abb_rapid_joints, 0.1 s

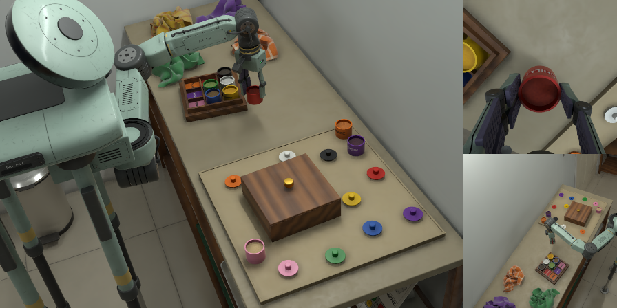R joints -82 104 80 93 -105 -99 -49, 660 292 129, 0 0 -100, 59 -81 0, 50. Torso joints 619. Base. Camera 198 -1283 1290, 17 74 -65, 94 -31 -12
MoveAbsJ [-82.2,103.7,79.7,93.1,-104.6,-99.2,-49.4], vmax, fine, tool0;
g_MoveTo 50.2;
Set_torso [618.5];
Set_base [0.0,0.0,0.0];

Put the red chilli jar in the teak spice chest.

MoveAbsJ [-86.2,103.5,79.6,89.8,-103.6,-100.3,-42.3], vmax, fine, tool0;
g_MoveTo 40.9;
